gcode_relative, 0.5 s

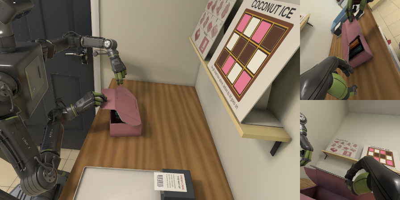R 383 32 162, 83 44 -35, 39 -1 92, 0, tips 14 39 124, 22 51 124, 9 54 124, -10 43 56, -22 42 51. L 456 289 145, 20 6 -98, -27 96 0, 31, tips 15 -24 124, 24 -70 125, 6 -70 125, -10 -40 66, -21 -39 59. Base. Camera 445 -849 706, 16 84 -51, 99 -13 10

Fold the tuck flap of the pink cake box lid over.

T1 G91 G1 X-0.5 Y0.5 Z-1.1 A0.1 B-0.1 C0.2 S0.0
T1 M100 (thumb) 1.6 0.4 0.9
T1 M100 (index) 0.0 1.1 1.0
T1 M100 (middle) 0.0 -1.1 -1.0
